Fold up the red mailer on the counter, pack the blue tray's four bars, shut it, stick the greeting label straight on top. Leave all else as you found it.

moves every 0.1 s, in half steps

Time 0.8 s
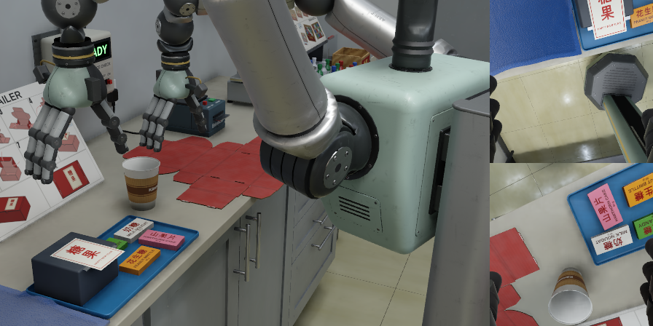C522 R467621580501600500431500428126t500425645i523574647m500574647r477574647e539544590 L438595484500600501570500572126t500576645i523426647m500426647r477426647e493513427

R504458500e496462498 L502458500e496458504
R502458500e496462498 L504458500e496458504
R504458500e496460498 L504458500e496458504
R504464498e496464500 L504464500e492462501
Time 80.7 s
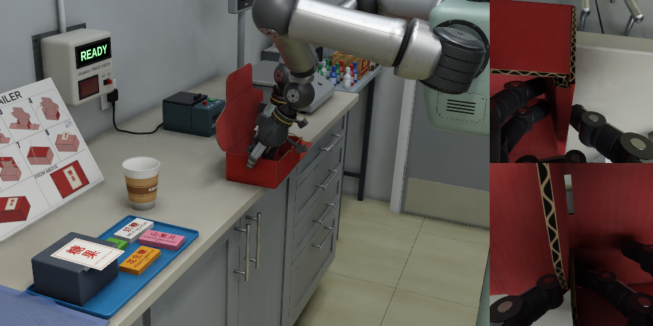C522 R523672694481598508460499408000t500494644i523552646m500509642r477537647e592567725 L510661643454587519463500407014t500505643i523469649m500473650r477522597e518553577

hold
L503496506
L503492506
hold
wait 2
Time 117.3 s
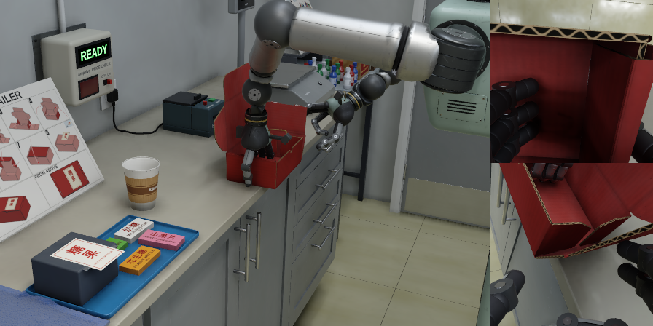C522 R553658695420551468442451565086t500447645i523549646m500551647r477478597e670582746 L512672649500600502460502408059t500539645i523462646m500462646r477462647e519561584

R484486460488500517500i500502501
R482490460498496522500i500503501e470522501
R475492468502490518500i500503501e461512504
R466494481505480507500e463506505
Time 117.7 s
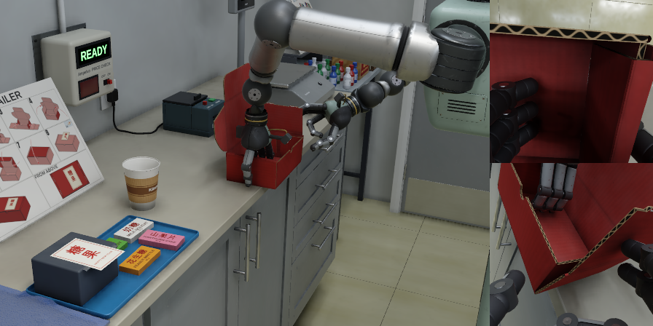C522 R548656688416539462445445563086t500447645i523553647m500551647r477478597e665585746 L512672649500600502460502408060t500539645i523462646m500462646r477462647e519561584

R463496492508476497500i500499500e463498505
R466498499507476493500i500497499e457492504
R470496499505472492500
R474498496503470488500i500498499
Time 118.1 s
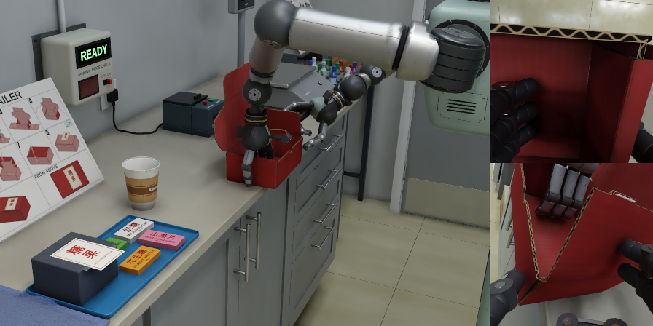C522 R541656687427545448432445548086t500447645i523551646m500551647r477478597e657584747 L512672649500600502460502408060t500539645i523462646m500462646r477462647e519560584

R478500494503468486500i500497499
R483502490501468486500
R485504491498468484500t500501500i500498500
R485506489494468481500t500501500i500500501
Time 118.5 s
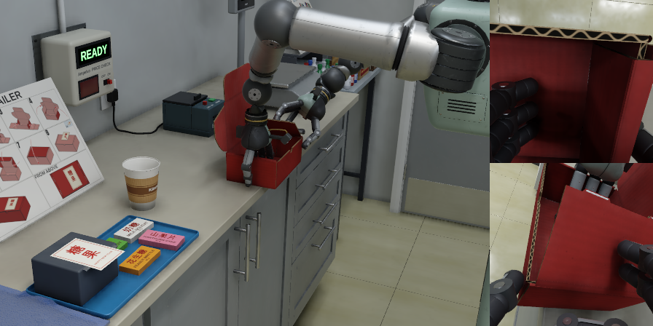C522 R538656686444550434418453533087t500447645i523549646m500551647r477478597e646582747 L512672649500600502460502408060t500539645i523462646m500462647r477462647e519560584

R485510489494472477500t500499500i500501501
R487512489497476472500i500502501m500498500
R489512489505484468500t500498500m500497500
R491510489515494467500m500495500e431470486
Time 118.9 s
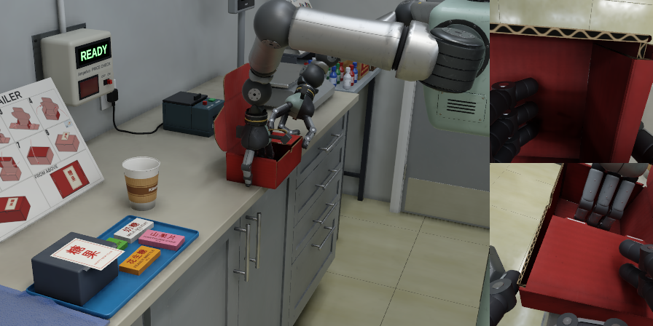C522 R536658684468559426406472518089t500445645i523551647m500551646r477478597e631580745 L512672649500600502460502408060t500539645i523462646m500462647r477462647e519560584

R495508491523500472500t500499501m500495501e443462487
R499504492530502479500t500501501m500495502
R501502494534504483500t500503500
R499502494536506485500m500497502
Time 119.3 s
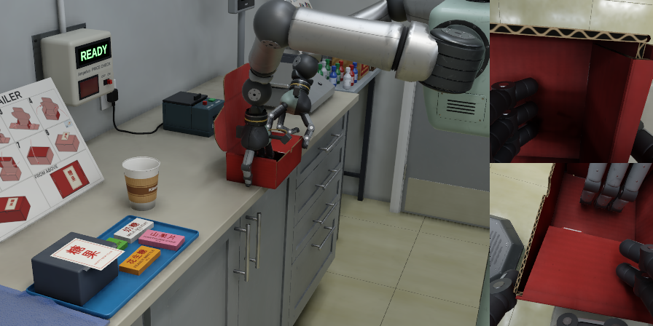C522 R536660683477578442403483516086t500445645i523551647m500549648r477478597e621572743 L512672649500600502460502408060t500539645i523462647m500462647r477462647e519560584

R499502494536506485500t500503499m500499500
R499500494536504485500t500503499m500501499
R497502494536504485500m500503498
R496502496536504485500t500501500m500504497e433462460
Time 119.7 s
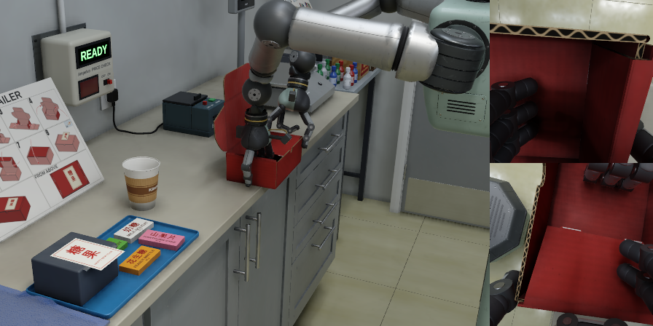C522 R536660683484593466402489515085t500447644i523551647m500550646r477478597e611564738 L512672649500600502460502408060t500539645i523461647m500461647r477462647e519560584

R496502496536504485500t500500501m500505497
R497502494535504487500t500498501
R497502494535504487500t500498502m500502501 Li500502500m500502500r500501500
R497502494534504485500 Li500503500m500503500
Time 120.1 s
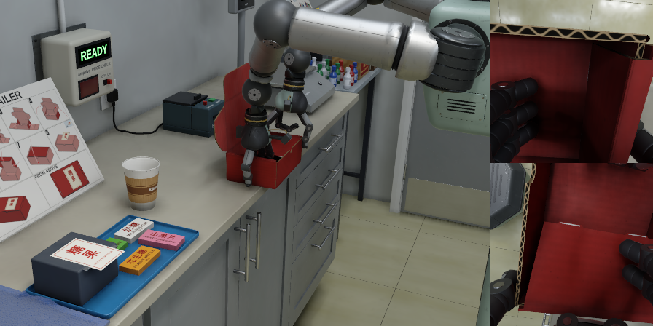C522 R535660682493599492401494515092t500445646i523551647m500554645r477478597e597557728 L512672649500600502460502408060t500539645i523462646m500462646r477462647e519560584

R498502496525502488500t500503500m500495503 Li500503500m500504500r500502499
Rt500506498m500495503
Rt500506497m500495503 L503514494i500502501m500502501r500499500
Rt500506497m500493502 Li500501501m500501501r500498501
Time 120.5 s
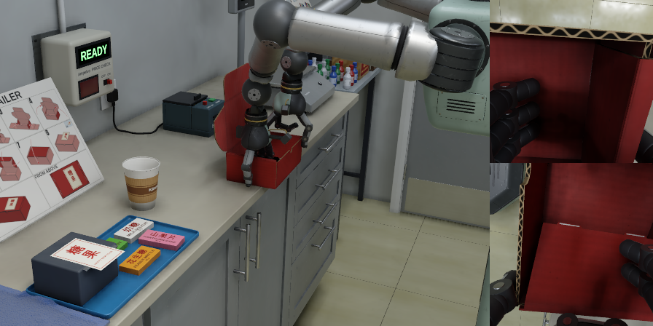C522 R535661682496600501401496515090t500447644i523551647m500554647r477478597e591555722 L512672649501600502460502408058t500539645i523463646m500463646r477464646e519560585

Rt500504498m500490501
Rt500502500m500489500
Rt500501503m500491500 Li500497501m500497501
Rt500506504m500494499 Li500496501m500496501r500498501
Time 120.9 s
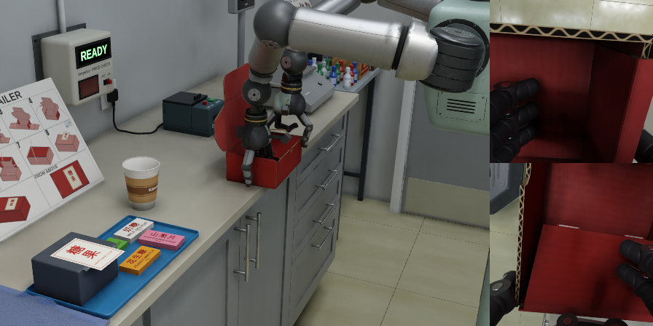C522 R535661682496600500401496515085t500446643i523551647m500549647r477478597e591556722 L512672649501600502460502408058t500539645i523463646m500463646r477463646e519560585

R502502502500494498500 Li500495501m500496501r500497501
R505504507500480498500e500496498 Li500495501m500495501
R507504511500470498500 Lr500498501
R509504513500464498500 Lm500497501r500499501
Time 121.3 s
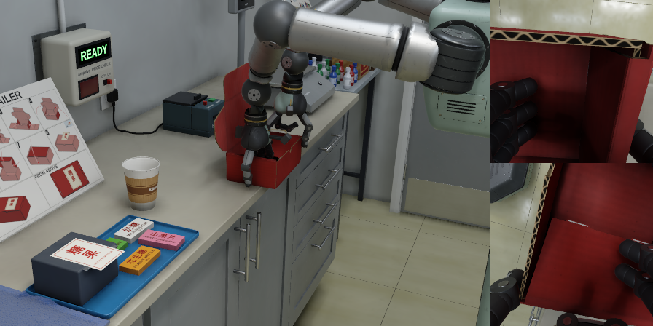C522 R536661683497600500400497499081t500450646i523551647m500548646r477478597e591554722 L512672649501600502460502408061t500539645i523461647m500461647r477461647e519561584

R507504515500464498500
R505504514500464498500
R501502514500462498500e498492496 L502512496
R501502514500464498500t500496498m500505500e499486494
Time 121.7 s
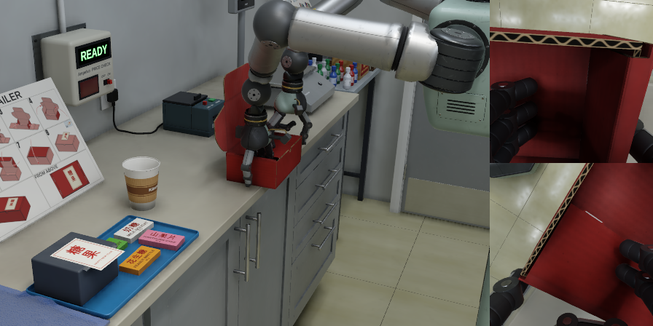C522 R536661686497600500404497471079t500452647i523551647m500549646r477478597e593553722 L512672649501600502460502408060t500539645i523461647m500461647r477461647e519561584

R499502514502464498500m500506500e497492494
R499502510502476500500m500507500e496498496 Li500502500m500502500r500503500
R498502504502492500500 Li500503500m500503500r500504500
Rt500499500m500499501 Li500504500m500504500r500505500
